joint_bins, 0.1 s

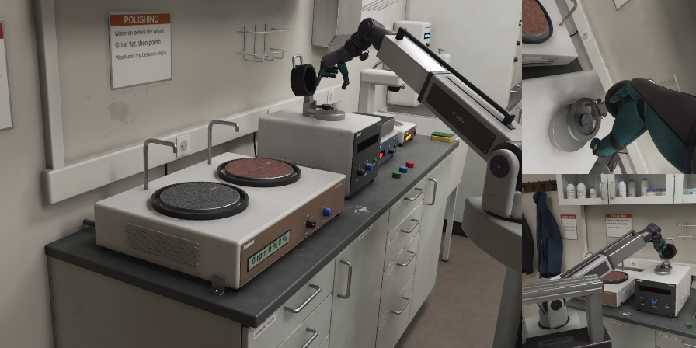R joints 77 113 214 22 -74 -59, 284 -721 359, -8 -33 -94, 92 -38 5, 49, tips 15 0 122, 15 92 122, 6 36 87, -8 32 78, -18 32 70. Torso joints 680. Camera 1040 1168 661, -25 -92 -30, -97 26 3

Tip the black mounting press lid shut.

127 132 137 126 127 144 131 128 129 128 128 128 128 128 128 128 128 128 128 128 128 128 128
